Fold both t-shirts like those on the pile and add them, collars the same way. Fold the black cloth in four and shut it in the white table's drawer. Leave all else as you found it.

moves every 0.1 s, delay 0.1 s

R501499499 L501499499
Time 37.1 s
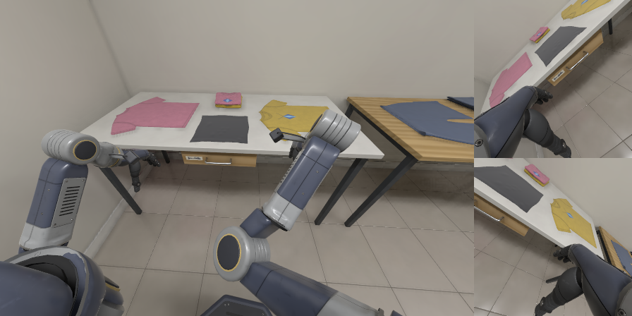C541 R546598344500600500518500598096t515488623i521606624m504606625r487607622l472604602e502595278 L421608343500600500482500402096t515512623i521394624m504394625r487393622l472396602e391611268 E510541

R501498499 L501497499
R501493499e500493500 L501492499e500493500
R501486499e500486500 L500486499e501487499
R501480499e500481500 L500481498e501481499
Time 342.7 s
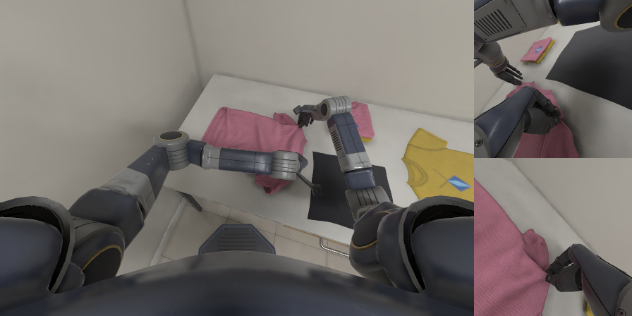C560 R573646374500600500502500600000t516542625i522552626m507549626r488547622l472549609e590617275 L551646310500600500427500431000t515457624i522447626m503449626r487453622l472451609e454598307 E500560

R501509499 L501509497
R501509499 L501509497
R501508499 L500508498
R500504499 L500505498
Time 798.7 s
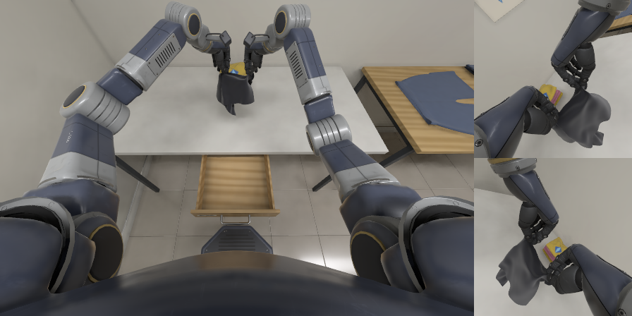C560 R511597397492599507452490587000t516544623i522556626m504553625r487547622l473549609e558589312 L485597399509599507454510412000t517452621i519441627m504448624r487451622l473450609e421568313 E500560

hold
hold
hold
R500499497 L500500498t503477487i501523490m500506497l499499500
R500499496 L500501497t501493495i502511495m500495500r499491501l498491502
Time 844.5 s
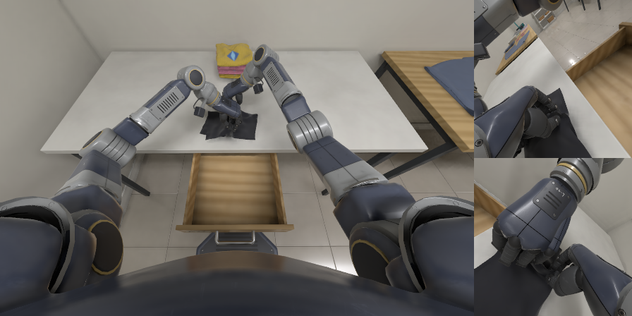C560 R493630381499600500400499498000t518541622i519557626m504554625r488547622l473549609e546587313 L493629355501600500400501499000t518457622i524444626m504448625r488452622l472451609e415593303 E500560

R501490498 L500491498
Li499522490
L501498499
hold
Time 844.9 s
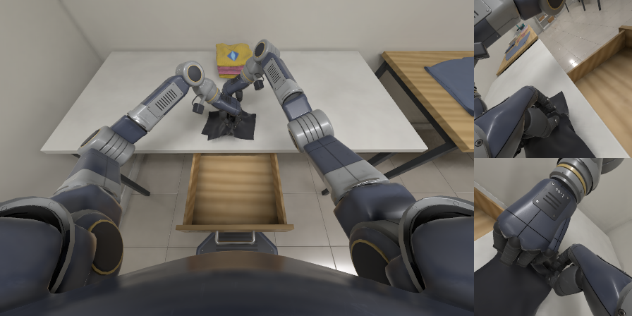C560 R493626381499600500400499498000t518541622i519557626m504554625r488547622l473549609e546586314 L493627355501600500400501499000t516457622i519443626m504448625r488452622l472451609e415591303 E500560

hold
Li501523490
R500498498 L500498498
R501493498 L500494498
R501489497 L500490497
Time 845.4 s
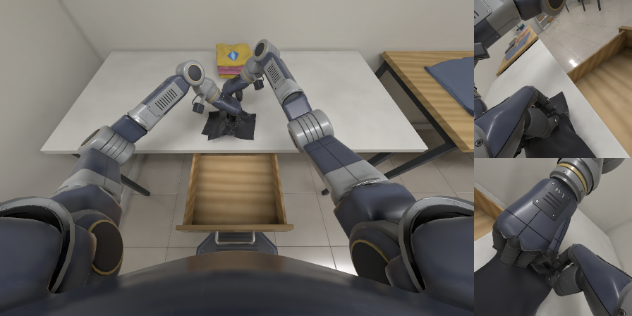C560 R493626381499600500400499498000t518541622i519557626m504554625r488547622l473549609e546586314 L493626355501600500400501499000t516457622i519443626m504448625r488452622l472451609e415591303 E500560

R501488497 L500488497
R500488497 L500488497
R500488497 L500488496e498492503
R500488497 L500488496
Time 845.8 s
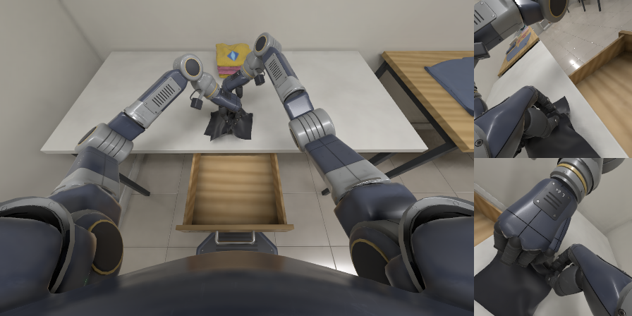C560 R493621380499600500400499498000t518541622i519557626m504554625r488547622l473549609e547585314 L493621355501600500400501499000t516457622i519443626m504448625r488452622l472451609e414590304 E500560

R501488497 L500488497
R501487497 L501488497
R501487497 L501488497
R500489497 L501490497
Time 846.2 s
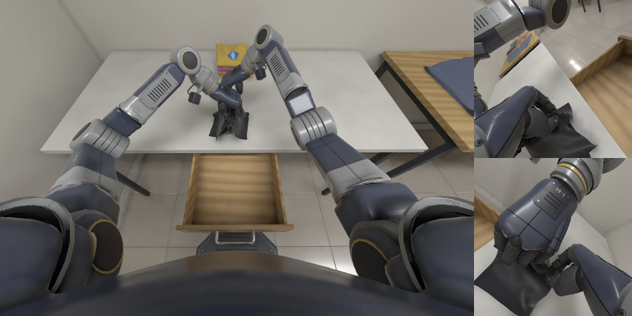C560 R493616379499600500400499498000t518542622i519557626m504554625r488547622l473549609e547584314 L492616354501600500400501499000t516457622i519443626m504448625r488452622l472451609e413586305 E500560

L501494497
R500498498
hold
hold
hold
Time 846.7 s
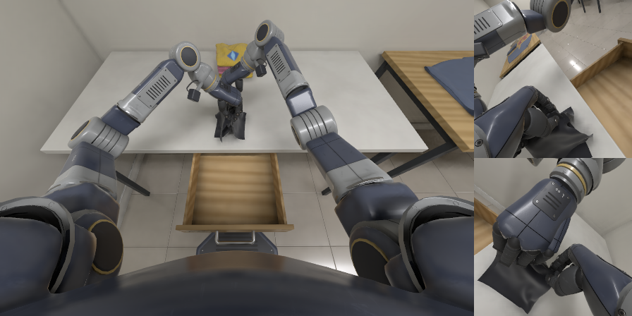C560 R493614379499600500400499498000t518542622i519557626m504554625r488547622l473549609e547584315 L493614353501600500400501499000t516457622i519443626m504448625r488452622l472451609e413585305 E500560

hold
R501494497 L500495497
R501490495 L500490495
R500488495 L499487495
R500488495 L500487495
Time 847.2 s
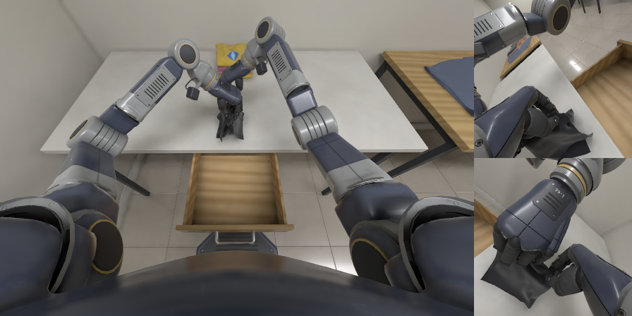C560 R493611378499600500400499498000t518542622i519557626m504554625r488547622l473549609e548584315 L493611352501600500400501499000t516457622i519443626m504448625r488452622l472451609e413585305 E500560

R500487495 L500488494
R501488495 L500489494
R501488495 L500488495
R500488495 L500487495e498491502
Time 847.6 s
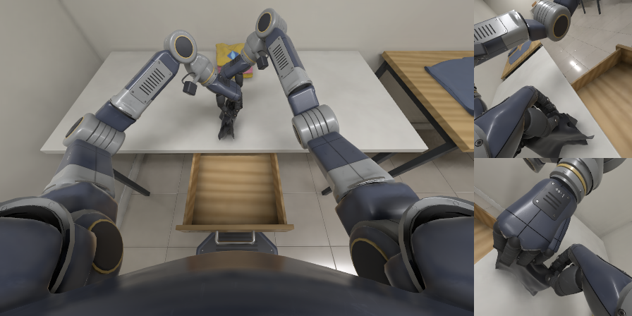C560 R493606376499600500400499498000t518542622i519557626m504554625r488547622l473549609e548583315 L492606351501600500400501499000t516457622i519443626m504448625r488452622l472451609e412583305 E500560

R500487495 L500488494
R500487494 L500488494
R500488495 L500488494
R501489495 L500489495
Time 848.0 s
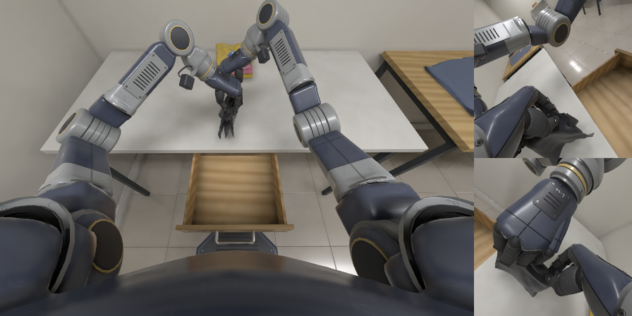C560 R493600374499600500400499498000t518542622i519557626m504554625r488547622l473549609e548582315 L492600348501600500400501499000t516457622i519443626m504448625r488452622l472451609e411579306 E500560

R501493496 L500493496
hold
hold
hold
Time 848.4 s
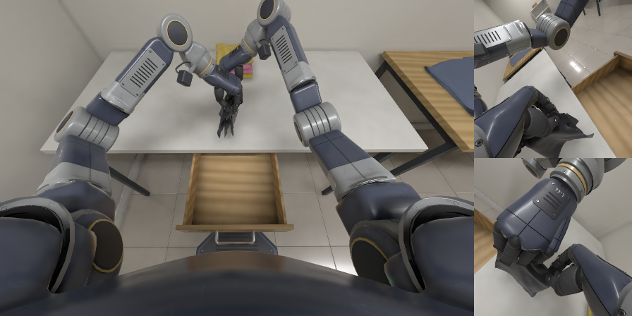C560 R493599373499600500400499498000t518542622i519557626m504554625r488547622l473549609e548582315 L492599348501600500400501499000t516457622i519443626m504448625r488452622l472451609e411578306 E500560

hold
hold
hold
hold
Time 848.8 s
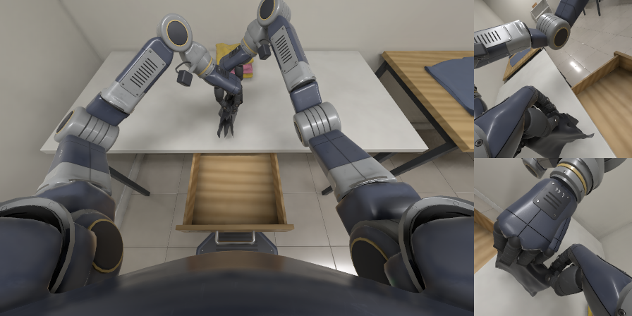C560 R493599373499600500400499498000t518542622i519557626m504554625r488547622l473549609e548581315 L492599348501600500400501499000t516457622i519443626m504448625r488452622l472451609e411578306 E500560

hold
hold
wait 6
B495500500
B482500500
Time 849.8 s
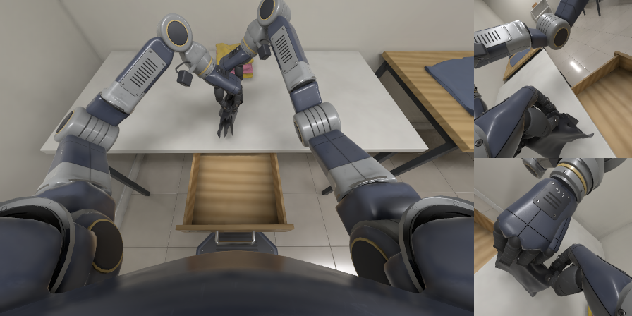C560 R493599373499600500400499498000t518542622i519557626m504554625r488547622l473549609e548581315 L492599348501600500400501499000t516457622i519443626m504448625r488452622l472451609e411578306 E500560

B467500501
B455500501
B447500501
B445500501
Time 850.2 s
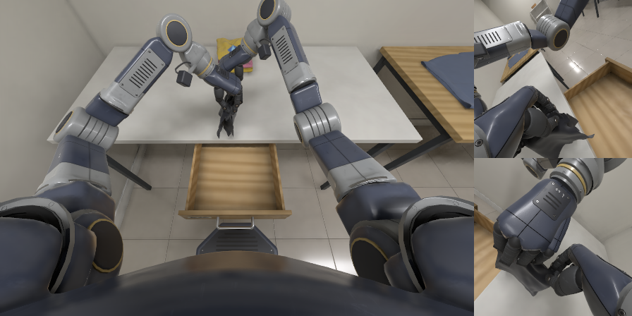C560 R493598373499600500400499498000t518542622i519557626m504554625r488547622l473549609e549582315 L492598347501600500400501499000t516457622i519443626m504448625r488452622l472451609e411578306 E500560

B448500501
B456500501
B469500500
B484500500
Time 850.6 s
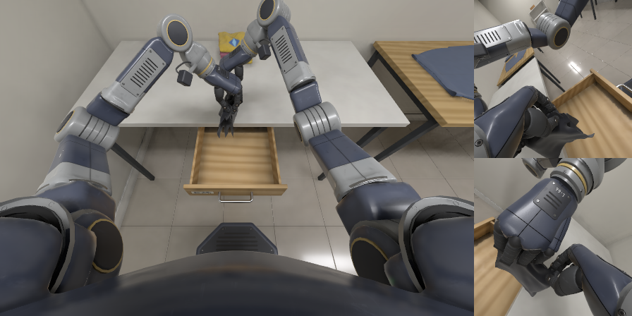C560 R493598374499600501400499498000t518542622i519557626m504554625r488547622l473549609e548581317 L492598349501600501400501499000t516457622i519443626m504448625r488452622l472451609e411579308 E500560

hold
hold
hold
hold
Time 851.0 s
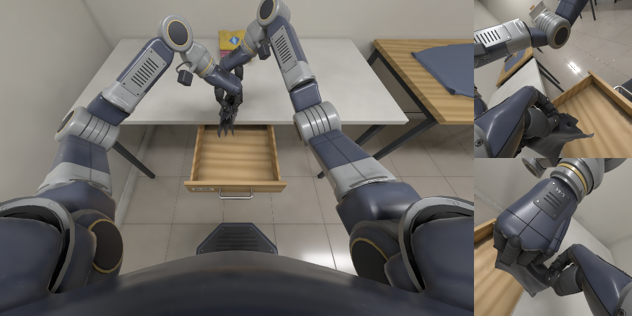C560 R493599374499600500400499498000t518542622i519557626m504554625r488547622l473549609e548581315 L492599348501600500400501499000t516457622i519443626m504448625r488452622l472451609e411578306 E500560

hold
L500498497
hold
hold
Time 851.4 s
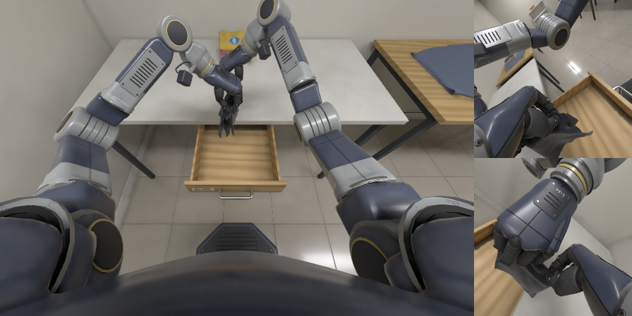C560 R493599373499600500400499498000t518542622i519557626m504554625r488547622l473549609e548582316 L492599348501600500400501499000t516457622i519443626m504448625r488452622l472451609e411578306 E500560

hold
hold
hold
hold
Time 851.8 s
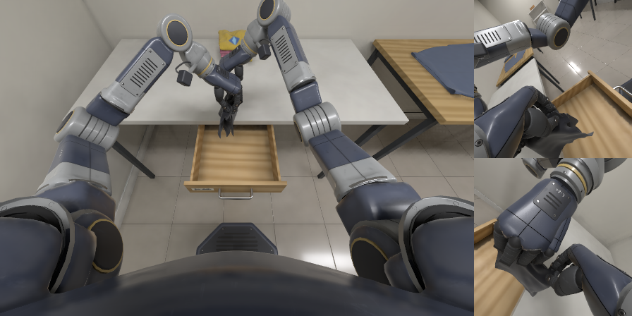C560 R493599373499600500400499498000t518542622i519557626m504554625r488547622l473549609e548581315 L492599348501600500400501499000t516457622i519443626m504448625r488452622l472451609e411578306 E500560

hold
hold
hold
hold
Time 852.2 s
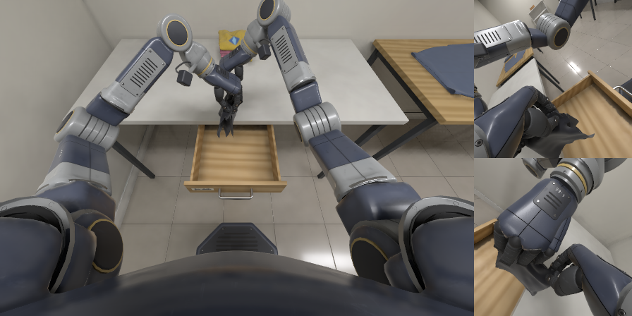C560 R493599373499600500400499498000t518542622i519557626m504554625r488547622l473549609e548581315 L492599348501600500400501499000t516457622i519443626m504448625r488452622l472451609e411578306 E500560

hold
hold
hold
hold
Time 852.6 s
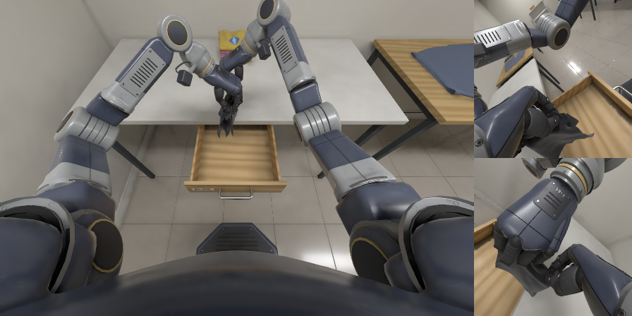C560 R493599373499600500400499498000t518542622i519557626m504554625r488547622l473549609e548581315 L492599348501600500400501499000t516457622i519443626m504448625r488452622l472451609e411578306 E500560

hold
R493504492 L492504492
R484509485 L484509485
R480512482 L481512481
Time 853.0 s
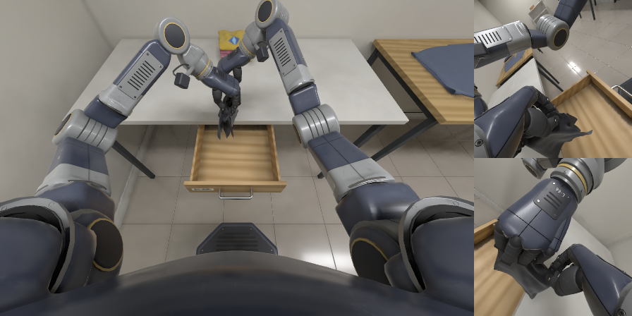C560 R490600371499600500400499498000t518542622i519557626m504554625r488547622l473549609e548583315 L490600346501600500400501499000t516457622i519443626m504448625r488452622l472451609e409579305 E500560

R481511482 L481511481
R482511483 L481511482
R482511483500501500500 L482512483500501501500
R482511483 L482512483e485509483
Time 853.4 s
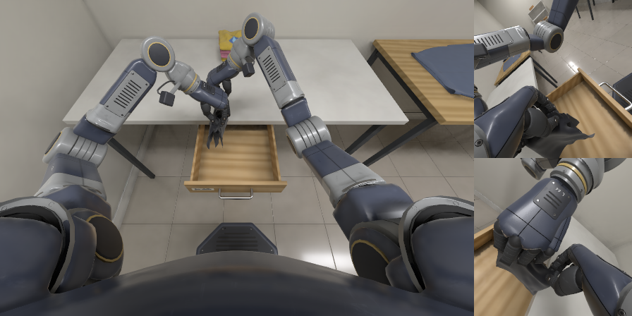C560 R482605364499600500400499499000t518542622i519557626m504554625r488547622l473549609e546590312 L481605338501600501400501499000t516457622i519443626m504448625r488452622l472451609e402586298 E500560

R481511483 L482511482
R481511483500500499500 L481510482
R482511483 L481510483
R482512483 L482511482499500501500
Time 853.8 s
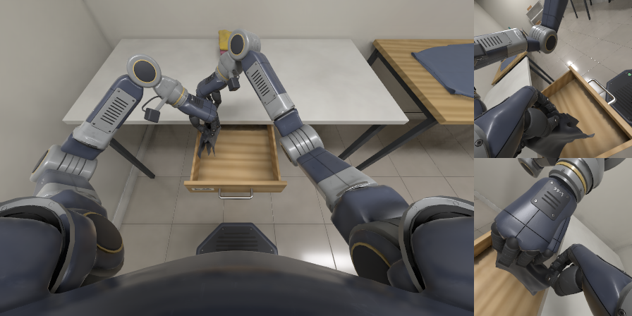C560 R473610357500600500400500499000t518542622i519557626m504554625r488547622l473549609e543596309 L473610331501600501400501499000t516457622i519443626m504448625r488452622l472451609e396591289 E500560

R484512485 L484513483
R490517491 L490518490
R498523497 L497523496
R502526500 L501525499e502510491
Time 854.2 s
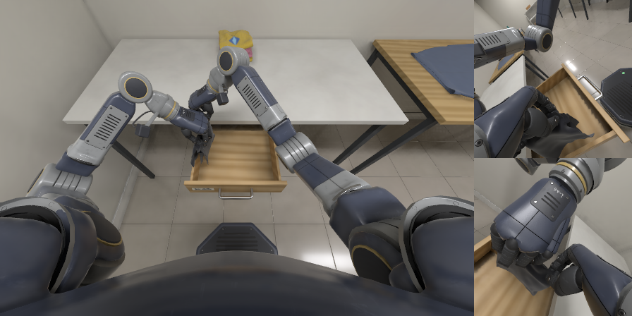C560 R468619352500600500400500499000t518542622i519557626m504554625r488547622l473549609e541602306 L467619326500600500400500500000t516457622i519443626m504448625r488452622l472451609e393599279 E500560

R502526500 L502525499e502509492
R501526499 L501526499
R502525499 L501525499
R506519500500500501500 L506520499500500501500
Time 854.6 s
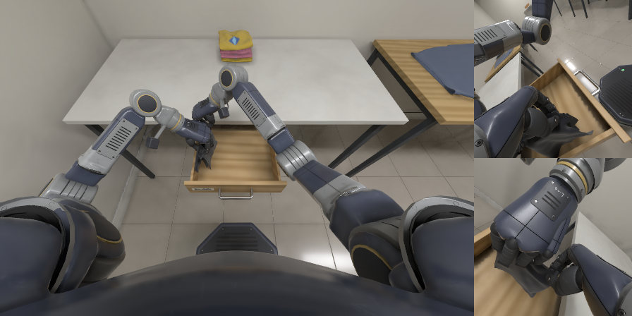C560 R468630352500600500400500499000t518542622i519557626m504554625r488547622l473549609e541606303 L467629326500600500400500500000t516457622i519443626m504448625r488452622l472451609e393602275 E500560

R511514500500500502500 L511515499500500502500
R513512500 L513513499
R513513499501500502500 L513513499500500502500
R512512499 L512513499
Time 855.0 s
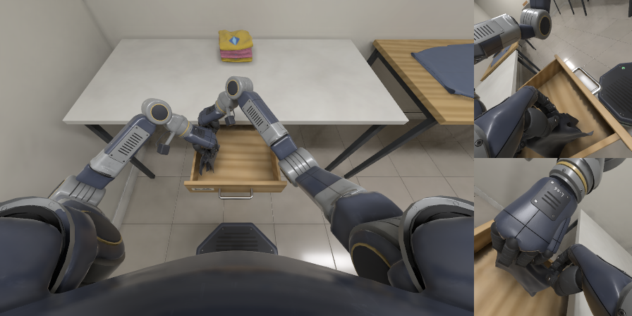C560 R472637352498600500400498499000t518542622i519557626m504554625r488547622l473549609e545611299 L472637326498600500400498500000t516457622i519443626m504448625r488452622l472451609e397606276 E500560

R512512500500500502500 L512512499501500502500
R513512500500500502500 L513512499501500502500
R513512499500500502500 L513513499500499502500
R512511499 L513512499500499502500e506500507
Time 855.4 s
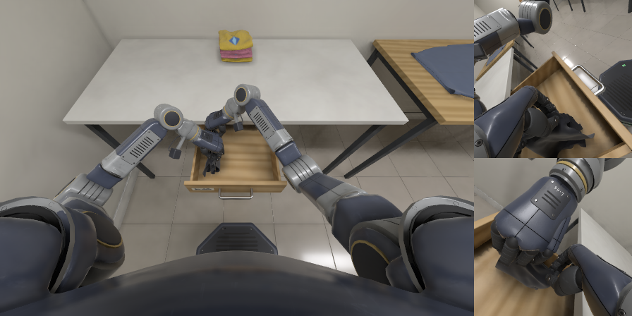C560 R477642352495600500400495499000t518542622i519557626m504554625r488547622l473549609e548614296 L476642326495600500400495500000t516457622i519443626m504448625r488452622l472451609e399607277 E500560

R513509500501500502500 L513510499500500502500
R513509500501500502500 L513509499500500502500
R512509500500500502500 L513510499500500502500
R512509499500500502500 L513510499500500502500
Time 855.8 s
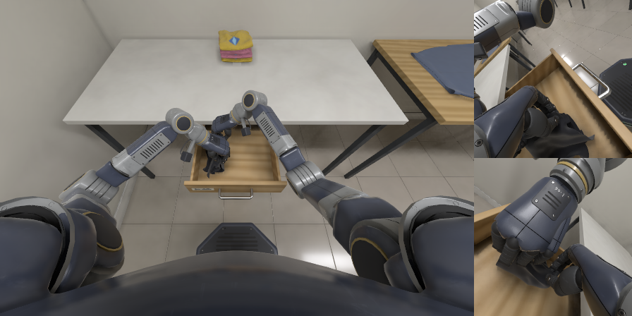C560 R482647352493600500400493499000t518542622i519557626m504554625r488547622l473549609e551617293 L481647326493600500400493500000t516457622i519443626m504448625r488452622l472451609e401608280 E500560

R513509499500500502500 L513509499500500502500
R513509500500500502500 L513509499500500502500
R512509500500500502500 L513510499501499502500
R512509500500500502500 L513510499501499502500
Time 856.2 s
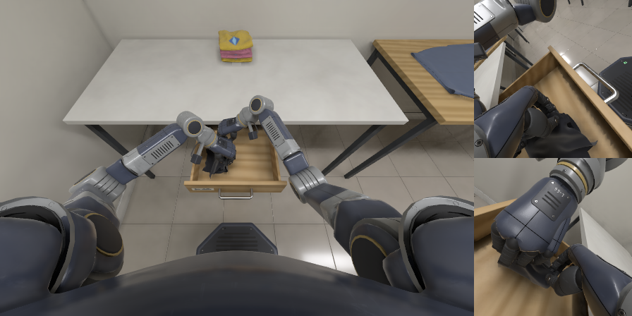C560 R487652352489599500401489499000t518542622i519557626m504554625r488547622l473549609e553620290 L486652326490599500401490500000t516457622i519443626m504448625r488452622l472451609e405609283 E500560

R513509499500500502500 L512509499500500502500
R513509499501500502500 L512509499500500502500
R512509499501500502500 L513510499500500502500
R512509499500500502500 L513510498500500502500
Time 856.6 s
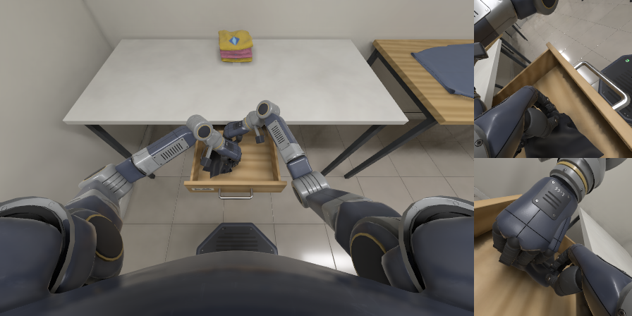C560 R492656352486599500401486499000t518542622i519557626m504554625r488547622l473549609e555622287 L491656326487599500401487500000t516457622i519443626m504448625r488452622l472451609e409610285 E500560

R512509500500500502500 L513509499500500502500
R512507500500500502500 L512507499500499503500
R512505499500500503500 L512505499500499503500
R512503499500500503500 L512504499501500503500e510495512
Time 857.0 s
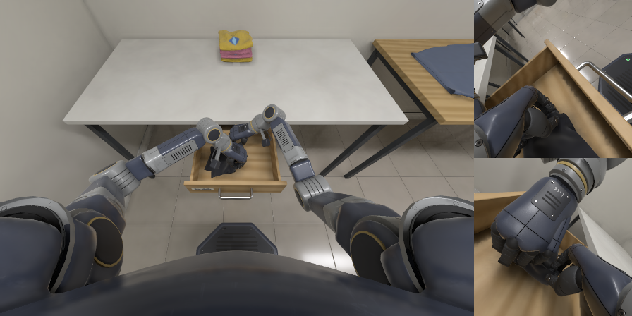C560 R498660352482598500402482500000t518542622i519557626m504554625r488547622l473549609e557624284 L497660326482598499402482500000t516457622i519443626m504448625r488452622l472451609e415610290 E500560

R511503500501500503500 L513503499501500503500
R511503500501500503500 L512503499500500503500
R511503500500500503500 L512504499500500503500
R511503500500500503500 L512504499
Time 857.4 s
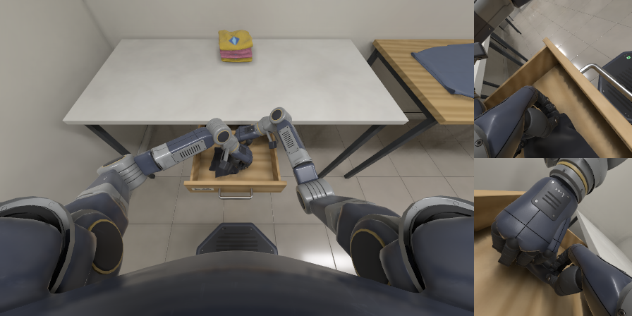C560 R502662352478598500402478499000t518542622i519557626m504554625r488547622l473549609e558625283 L501662326479598500402479500000t516457622i519443626m504448625r488452622l472451609e418608293 E500560

R510503499500500502500 L511503499500500502500
R506502499500500501500 L507501499
L503500499
R500499500
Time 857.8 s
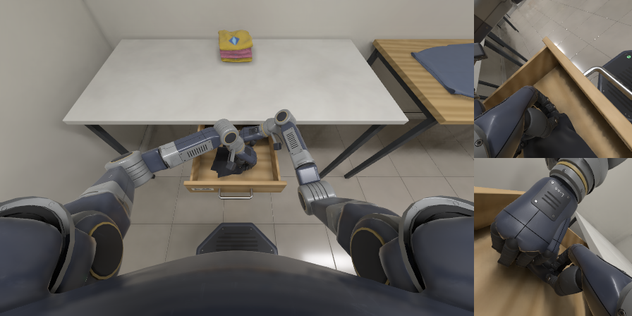C560 R505663352476597500403476500000t518542622i519557626m504554625r488547622l473549609e559625282 L504663326476597500403476500000t516457622i519443626m504448625r488452622l472451609e422608296 E500560

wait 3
Rt501527486 Lt504473486i500522490
R501498500t500516493i501487495m500498498r499507501l498507501 Lt502484493i501513495m500501498r499493501l498493501
Rt498493500i502506499m500512500r499519501l497517502 L501499499t500508501i501493499m500486500r499480502l498483502
R501499499t497476502i502516499m500521500r499528500l498526501 L502499499t498525502i499484499m500480500r499470501l499476501
